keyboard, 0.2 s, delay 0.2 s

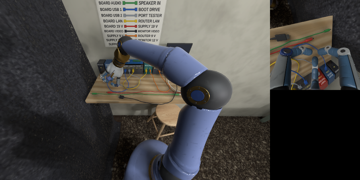R -154 352 433, -46 88 9, -65 -41 64, 17, tips 0 -16 133, 14 8 132, -14 8 132. Base. Head 0 44. Camera 439, 0 69 72, 100 0 0

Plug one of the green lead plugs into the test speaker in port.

> a24 f17 s10 k6 e5 j2
